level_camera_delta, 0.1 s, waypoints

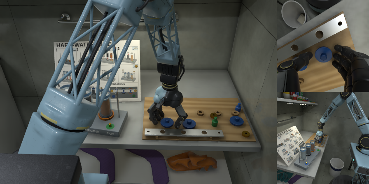R 107 748 836, 0 100 0, -83 0 55, 67, tips 0 -46 176, 30 44 178, 0 44 178, -30 44 178. Base. Camera 780, -2 58 82, 100 3 0

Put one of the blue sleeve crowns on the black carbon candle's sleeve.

R500502499500500500478t500512500i500488500m500488500r500488500 B500500500
